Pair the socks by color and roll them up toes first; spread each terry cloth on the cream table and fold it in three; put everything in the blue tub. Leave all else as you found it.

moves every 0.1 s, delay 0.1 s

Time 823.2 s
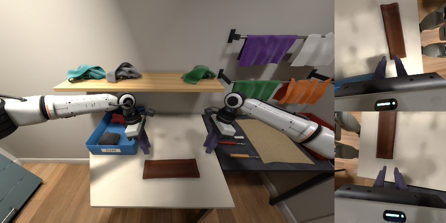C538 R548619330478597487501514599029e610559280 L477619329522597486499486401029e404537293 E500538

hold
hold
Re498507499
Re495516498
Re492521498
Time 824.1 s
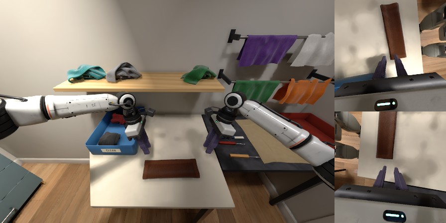C538 R548620330477596486501514599029e606570278 L477620329522596486499486401029e404538293 E500538

R501500500501500500516e490519496 L501500499501500500529
R503498500504500502500e499514491 L502500498
R505496500507499504500 L504500497502499499500
R509495499511499506500 L506500496503499498500
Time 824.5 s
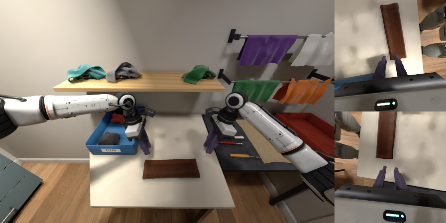C538 R549619329476596489501512599035e602577276 L477620328522597487499487401029e404537293 E500538

R509493498513500508500 L508500495503499497500
R510493498513500508500 L511500495503499497500
R509493498513499508500 L513500495503499497500
R509493497513499508500 L513500495503499497500
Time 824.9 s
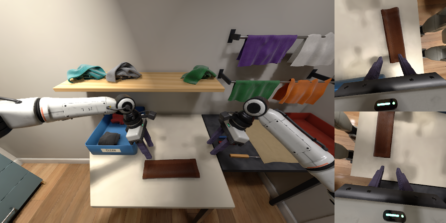C538 R553616329466594507500493600045e612579265 L481620326526596492500492400058e402537292 E500538

R509492496513500508500 L513500495504499497500
R508492496513500509500 L515501495504499496500
R508493496514499508500 L516501496503500496500
R508493496514499508500 L516500496503500497500
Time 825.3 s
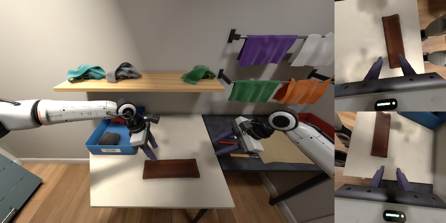C538 R556613327455586525502473596045e622578248 L487620324531595498501497400058e401538291 E500538

R507493495513499508500e512495460 L518500495502499496500
R507493494513499508500 L520502495501499495500
R507493494513499508500 L522503495500500495500
R507493493513499509500 L525504495500500495500
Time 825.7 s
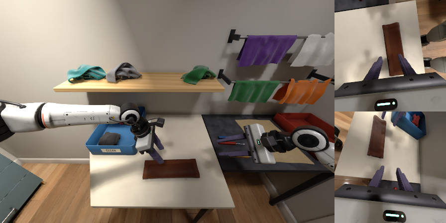C538 R560610325445572541505453588045e628576231 L495620322537593501502500400058e403539292 E500538

R507493492513500509500 L527505495500500495500
R507494491513500508500 L527505496500500495500e514507506
R507494491513500508500 L528506496501500494500e515507506
R506493491513499508500 L528507496501500494500e513507505
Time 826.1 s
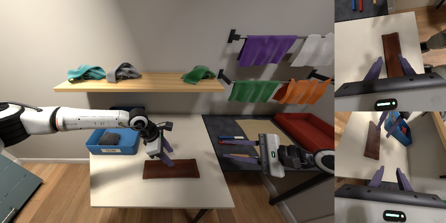C538 R563607322436555554511437577045e625581213 L506623320544590500502500400058e409543295 E500538

R505493490514499508500 L528508496500500495500
R504493489514500508500 L527508496500500495500
R504493488513500508500 L525508497500500495500
R503492487513499507500 L523510497500500495500
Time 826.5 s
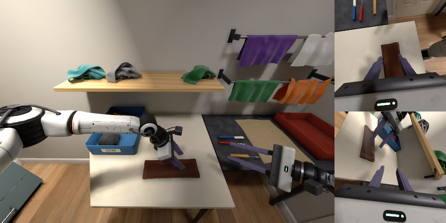C538 R566603317430534563520424562045e613591200 L519626318551586501502500400058e415547297 E500538

R502491487514499507500 L522512498501500496500
R501492485514499508500 L521514498500500496500
R501492485513499508500 L519513499500500497500
R501493489510500506500 L515511499500500497500
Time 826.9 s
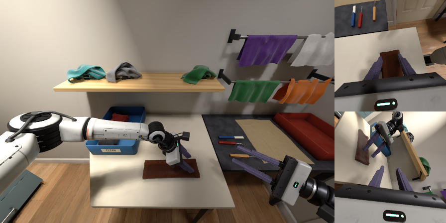C538 R567599311427512568529416546045e599599193 L529631317556583501501500400058e422553298 E500538

R500495493506500504500 L510508499
R500498496503499502500
hold
hold
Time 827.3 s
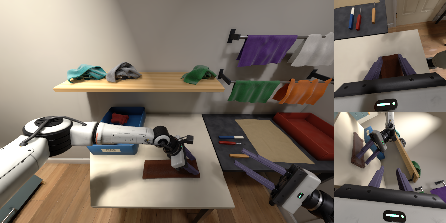C538 R567597307427500568534413536045e592602191 L534634317558581500501500400058e425556298 E500538

L500503501501500500496
L501506502
L501507502500500499500
L501507502
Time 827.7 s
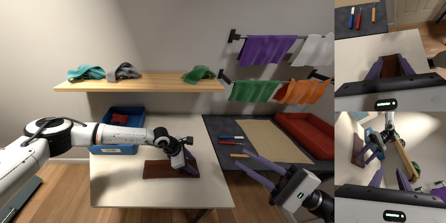C538 R567597307426499568534413536045e592602191 L534636317558581501501500400054e426557298 E500538

hold
hold
L500500500
hold
hold
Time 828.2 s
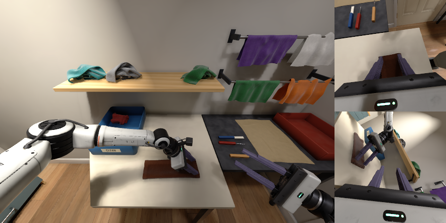C538 R567597307426500568534413537045e592602191 L534638317559581501501500400054e426558298 E500538

L500502500
L500504500
L500505500
L500505500
L500505500
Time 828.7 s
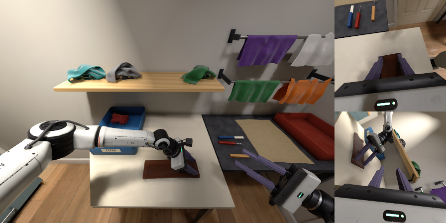C538 R567597307426500568534413537045e592602191 L534639317559581501501500400054e426559297 E500538

L500505500
hold
hold
L499504499500499500497
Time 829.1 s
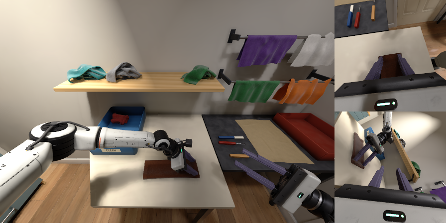C538 R567597307426500568534413537045e592602191 L534640318559580501501500400054e426560297 E500538

hold
L500504500500500501500
L500504500500500501497
L499505500
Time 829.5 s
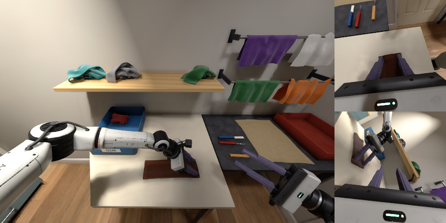C538 R567597307426500568534413537045e592602191 L534640318560580502502501400051e426560297 E500538

L499505499499500501497
hold
L499505499500500501497
hold
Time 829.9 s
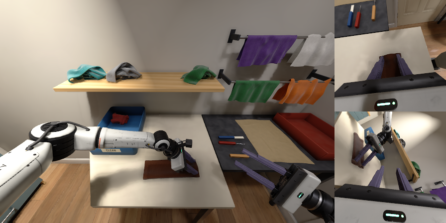C538 R567597307426500568534413537045e592602191 L534640318559580502502501400046e426560297 E500538

L499506499499500501497
hold
L499506500500500501497
hold
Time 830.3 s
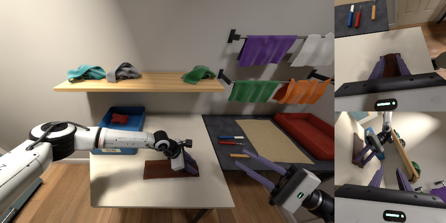C538 R567597307426500568534413536045e592602191 L534640318560580502502501400041e426560297 E500538

L499505499499500501497
hold
L499506499500500501497
hold
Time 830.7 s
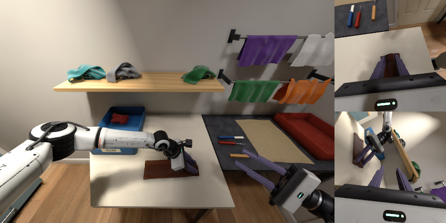C538 R567597307426500568534413537045e592602191 L534640318560580502502501400036e426560297 E500538

L499506499499500501497
hold
L499506499499501501497
hold
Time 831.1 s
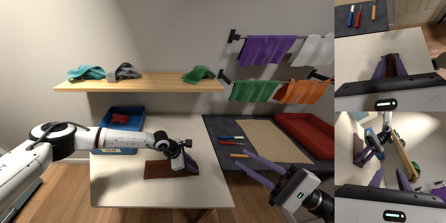C538 R567597307426500568534413536045e592602191 L534640318560580502502501400031e426560297 E500538

L499505499500500501497
hold
L499505499499500501497
hold
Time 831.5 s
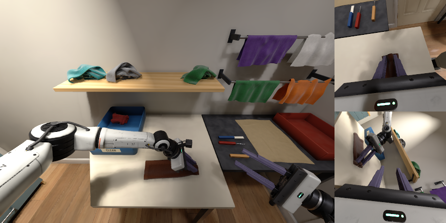C538 R567597307426500568534413537045e592602191 L534640318560580502502501400026e426560297 E500538

L499506499499500501497
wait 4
L498505499
hold
L499506499
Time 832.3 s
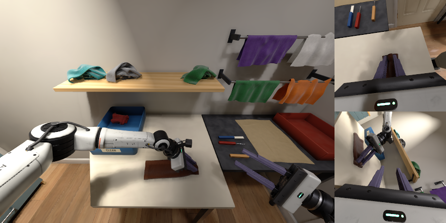C538 R567597307426500568534413537045e592602191 L534640318560580502502501400023e426560297 E500538

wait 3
L498505499500500501492
hold
L499506499
hold
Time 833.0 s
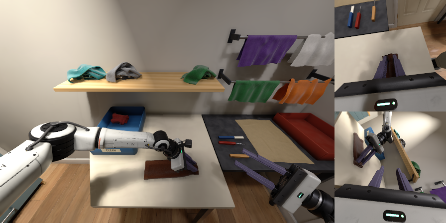C538 R567597307426500568534413537045e592602191 L534640318560580502502501400018e426560297 E500538

L499506499499500501493
hold
L499506499499500501494
hold
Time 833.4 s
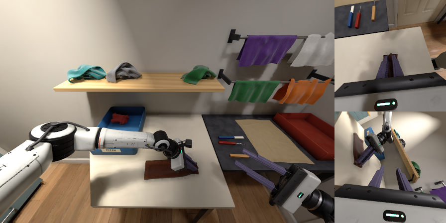C538 R567597307426500568534413536045e592602191 L534640318560580502502501400013e426560297 E500538

hold
hold
L498499500500500501495
L498492500499500500500
L498483500499500498500
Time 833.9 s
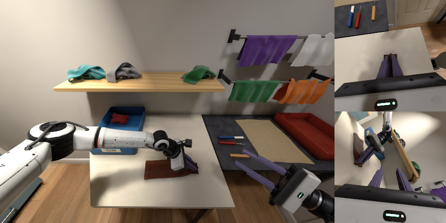C538 R567597307426500568534413537045e592602191 L534639318560580502502501400012e426560297 E500538

L497475500500500497500
R500500500 L496472500500499497500
L496471501499499497500
L494472501499499496500
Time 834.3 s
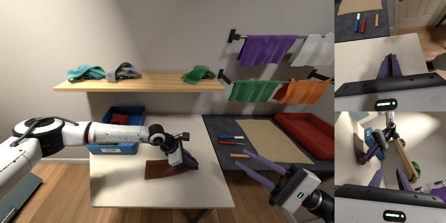C538 R567597307426500568534413537045e592602191 L532628318563578502503500400012e421556297 E500538

L493472501500499495500
L491473502500499496500
L490473502500499496500
L489474502500499496500
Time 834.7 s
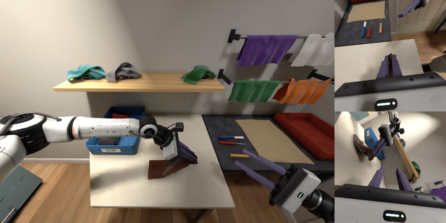C538 R567597307426500568534413537045e592602191 L529616318568574503505500400012e414552296 E500538

L488475502500499496500
L487477502500498496500
L485478503500497496500e480491491
L483478503500497496500e480491490
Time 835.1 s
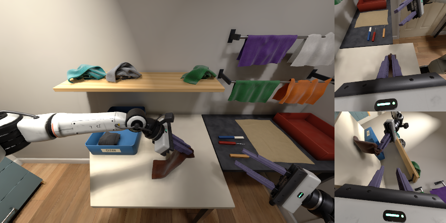C538 R567597307426500568534413537045e592602191 L523605319572569505507500400012e405548293 E500538

L482480503501498496500e479495488
L481481504501498496500e477496486
L480482504500497496500
L482486503500498497500
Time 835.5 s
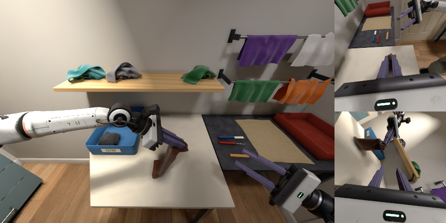C538 R567597307426499568534413537045e592602191 L515596321576565509511500401012e396545287 E500538

L487490502500499498500
L494495502
L498499501
hold
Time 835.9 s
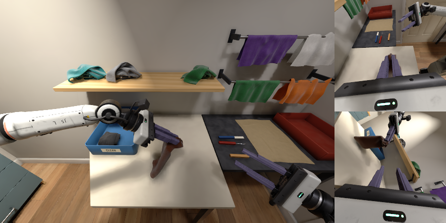C538 R567597307426500568534413537045e592602191 L510592322577563510512500401012e390545283 E500538

L500500500500499499500
hold
hold
L500500500500500500492
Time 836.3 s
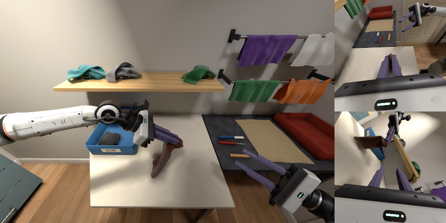C538 R567597307426500568534413537045e592602191 L510592322578562510513500401012e390545283 E500538

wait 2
L499494500500499500500
L498487501500498499500
L495479502501496498500
L493474503501495497500
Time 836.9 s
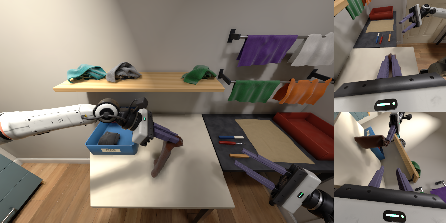C538 R567597307426500568534413537045e592602191 L510589322578562511514500401011e389544283 E500538

L491472503501495497500
L490473503500494497500
L489475504500494497500
L487477505501494497500
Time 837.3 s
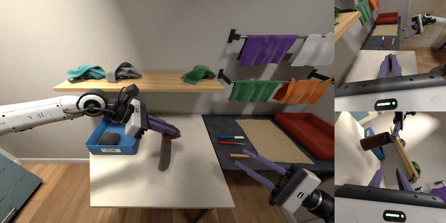C538 R567597307426500568534413537045e592602191 L506577323579558518522500402011e385540279 E500538

L486478506501492498500
L484479507500489499500
L481480508500487499500
L477481509501486499500e487487482
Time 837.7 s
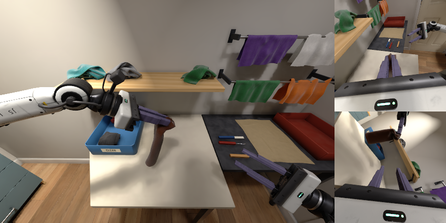C538 R567597307426500568534413537045e592602191 L500567326578556528534500406011e380536273 E500538

L475482510501487499500e488489482
L474483511500487499500e489494483
L474486512500486499500e489495483
L474488513501486499500
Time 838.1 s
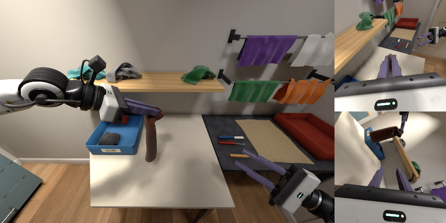C538 R567597307426499568534413537045e592602191 L489559330572554543551500414010e374532266 E500538

L474491512501486499500
L474494513500485500500
L474496515500484500500
L474497516500484500500
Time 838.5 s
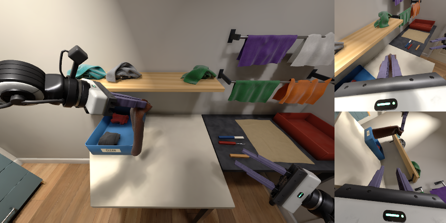C538 R567597307426500568534413537045e592602191 L477555335562553558568500427010e371531260 E500538

L474497516500483500500
L474497517500483500500
L474498518500483500500
L473499518500483500500
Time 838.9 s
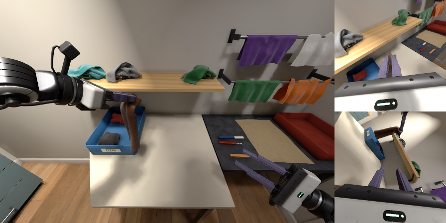C538 R567597307426500568534413537045e592602191 L466554343546553571584500446010e370531258 E500538

L473499518500483500500e503494504
L474499518500483500500e504493506
L476500517500483500500e505499510
L477504516500484500500e505500510
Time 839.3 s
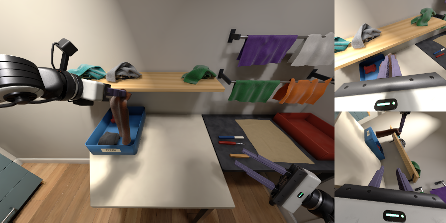C538 R567597307426500568534413537045e592602191 L454553351527553580595500468010e371529260 E500538

L477511516500484500500
L479515515500485501500
L483515512500488501500
L488512509500491500500
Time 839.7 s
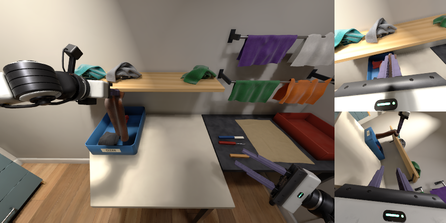C538 R567597307426500568534413537045e592602191 L444557358508553584600500491010e374530264 E500538

L494506504
L498502501500498500500
hold
L500500500500499500500
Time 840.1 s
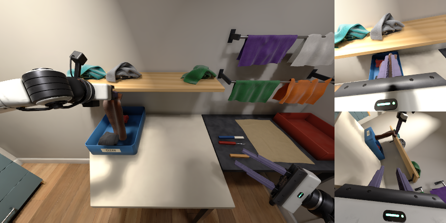C538 R567597307426500568534413537045e592602191 L441561360501553585600500498010e375531266 E500538

L500500500
hold
hold
hold
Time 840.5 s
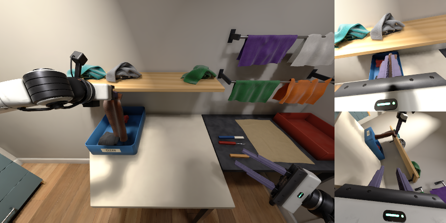C538 R567597307426500568534413537045e592602191 L441561360501553585600500499010e375531266 E500538

hold
hold
hold
hold
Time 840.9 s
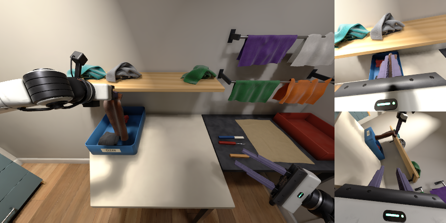C538 R567597307426500568534413537045e592602191 L441561360501553585600500499010e375531266 E500538

hold
hold
hold
hold
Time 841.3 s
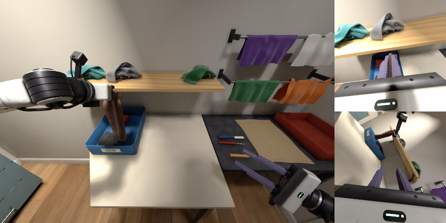C538 R567597307426500568534413537045e592602191 L441561360501553585600500499010e375531266 E500538

hold
hold
hold
hold
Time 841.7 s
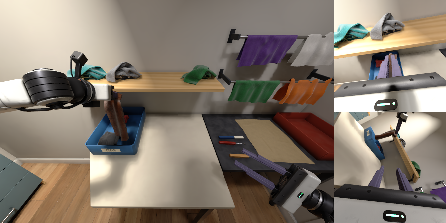C538 R567597307426500568534413537045e592602191 L441561360501553585600500499010e375531266 E500538

hold
hold
hold
hold
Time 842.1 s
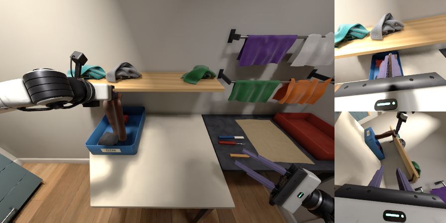C538 R567597307426500568534413537045e592602191 L441561360501553585600500499010e375531266 E500538

hold
hold
hold
hold
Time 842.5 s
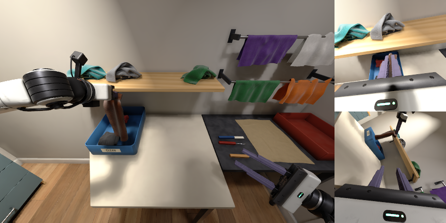C538 R567597307426500568534413537045e592602191 L441561360501553585600500499010e375531266 E500538

hold
hold
hold
hold
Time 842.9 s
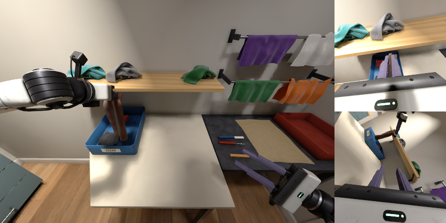C538 R567597307426500568534413537045e592602191 L441561360501553585600500499010e375531266 E500538

hold
hold
hold
hold
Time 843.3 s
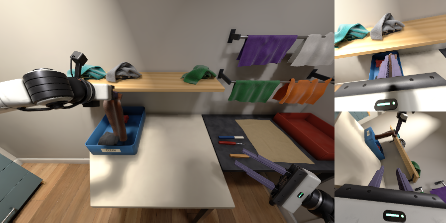C538 R567597307426500568534413537045e592602191 L441561360501553585600500499010e375531266 E500538

hold
hold
hold
hold
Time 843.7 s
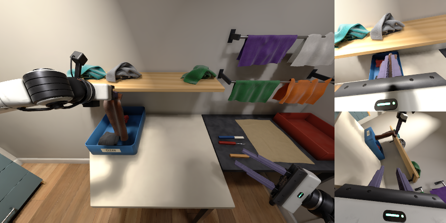C538 R567597307426500568534413537045e592602191 L441561360501553585600500499010e375531266 E500538

hold
hold
hold
hold
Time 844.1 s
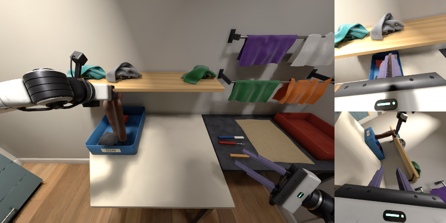C538 R567597307426500568534413537045e592602191 L441561360501553585600500499010e375531266 E500538

hold
hold
hold
L500505502
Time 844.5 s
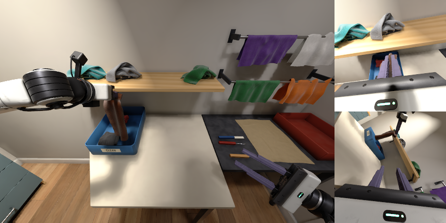C538 R567597307426500568534413537045e592602191 L441561360501553585600500499010e375531266 E500538

L499511504
L499517506
L499521506
L500524505
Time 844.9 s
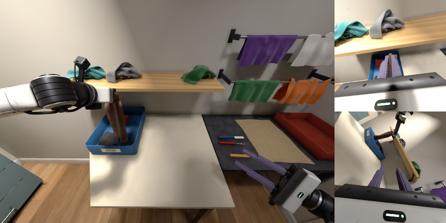C538 R567597307426500568534413537045e592602191 L441565362501553585600500499010e375533267 E500538

L500524504
L500524503e502507503
L499525502e501505502
L500524502
